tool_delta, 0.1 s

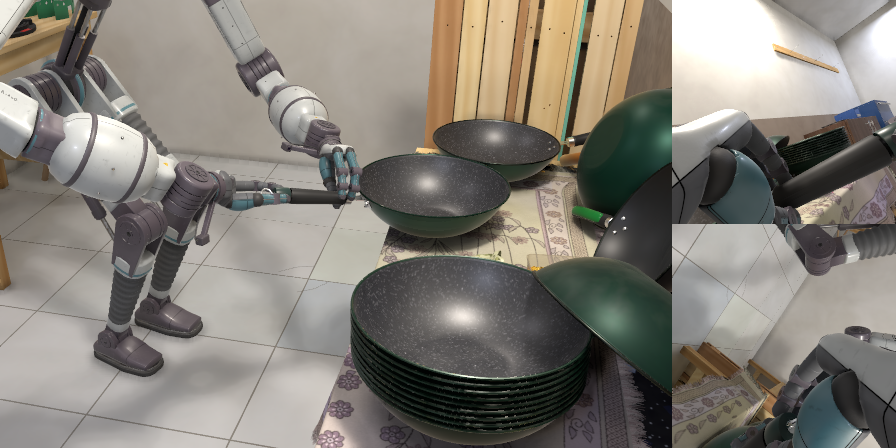R -119 675 1431, 92 19 34, -39 27 88, 26, tips 21 26 153, 30 72 154, 5 74 155. L 22 695 1481, 10 61 -79, -39 75 53, 23, tips 22 -37 153, 29 -80 155, 6 -80 154. Base. Camera 1347, 1 46 89, 100 -2 0

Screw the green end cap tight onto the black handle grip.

R499500501501499535485t501511498i500494498m501496498 L500500500500500500485t503480494i500514496m500507497 B500500500
